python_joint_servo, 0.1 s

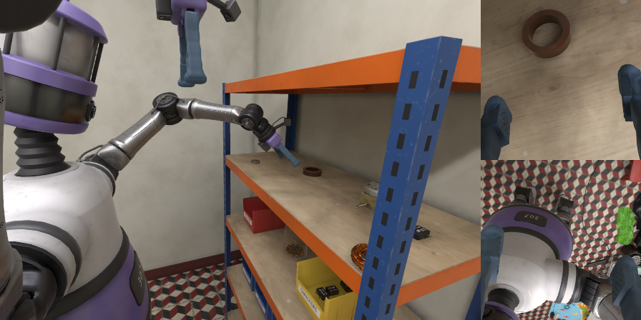R joints 164 13 -110 70 -22 115 -121, 298 -80 317, 0 0 -100, 0 -100 0, 100. L joints 130 30 -124 84 -87 51 -131, 676 203 74, 69 -6 -72, -8 -100 0, 100. Torso joints 272. Camera 244 -479 286, 33 91 -27, 94 -34 1
right.servo_j([2.861, 0.233, -1.927, 1.220, -0.382, 2.010, -2.108])
right.gripper.move(0.100)
left.servo_j([2.277, 0.531, -2.168, 1.467, -1.515, 0.895, -2.279])
left.gripper.move(0.100)
torso.move(0.272)

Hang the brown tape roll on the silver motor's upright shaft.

left.servo_j([2.188, 0.493, -2.170, 1.351, -1.577, 0.803, -2.293])
